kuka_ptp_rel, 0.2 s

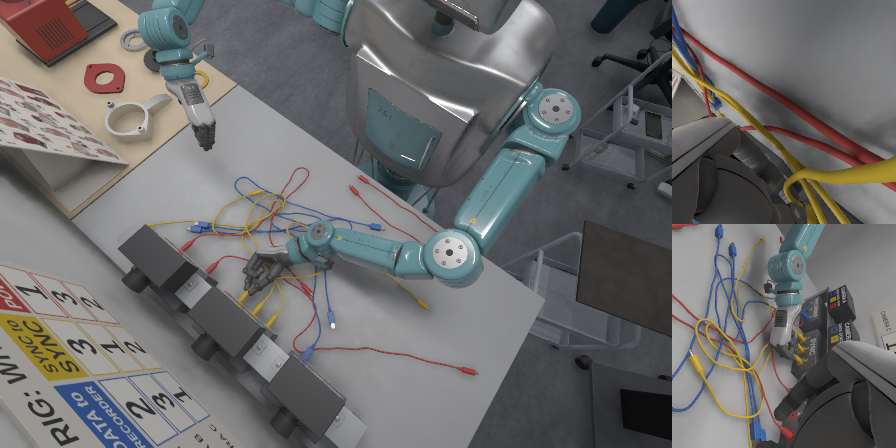R joints 131 85 -114 116 110 -54 -53, 484 -333 178, 29 -9 -95, 29 96 0, 12, tips 15 28 124, 15 66 125, 6 44 74. L joints 90 9 -114 81 -9 -41 10, 660 -49 33, 97 8 -22, -1 95 32, 0, tips 15 -39 124, 16 -56 125, 6 -44 69. Torso joints 195. Base. Camera 659 174 809, -31 -20 -93, -62 78 4

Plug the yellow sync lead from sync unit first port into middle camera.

L: GRIP(0.5)
L: SET_thumb({thumb_x -0.1, thumb_y -0.1, thumb_z 0.2})
L: SET_index({index_x 0.6, index_y 0.4, index_z -0.1})
L: SET_middle({middle_x 0.0, middle_y 0.0, middle_z -2.1})
